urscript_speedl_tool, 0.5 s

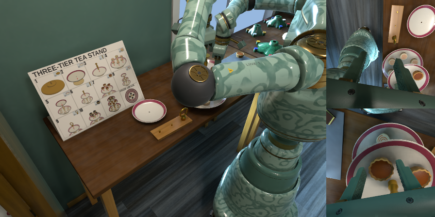R 240 563 897, 0 100 0, -35 0 -94, 56. L 102 393 660, 0 100 -1, -45 1 89, 52. Base. Camera 752, 0 67 74, 100 0 0

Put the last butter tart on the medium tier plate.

speedl(in_tool([0.023, -0.146, -0.035, 0.00, 0.00, 0.38]), a=5) # right
rq_move(125) # right
speedl(in_tool([0.000, 0.000, 0.000, 0.00, 0.00, 0.00]), a=5) # left
rq_move(135) # left
set_base([0.000, 0.000, 0.000])
